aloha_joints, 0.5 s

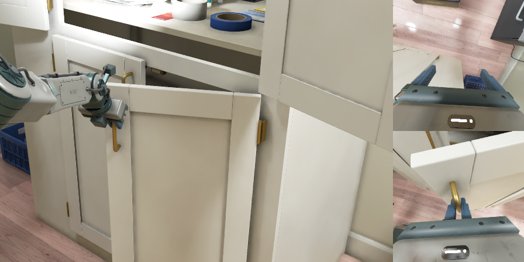R joints -29 55 110 40 -31 11, 443 -463 811, 67 13 -73, 19 -98 0, 11. L joints 21 0 75 0 -97 0, 599 239 737, 0 0 -100, 0 100 0, 110. Torso joints 798. Camera -563 -1242 1406, 80 42 -44, 48 -88 3
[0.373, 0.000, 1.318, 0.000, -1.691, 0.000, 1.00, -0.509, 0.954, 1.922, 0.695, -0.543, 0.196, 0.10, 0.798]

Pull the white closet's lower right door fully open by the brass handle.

[0.373, 0.001, 1.318, 0.000, -1.691, -0.001, 1.00, -0.589, 1.050, 1.921, 0.765, -0.449, 0.177, 0.34, 0.798]
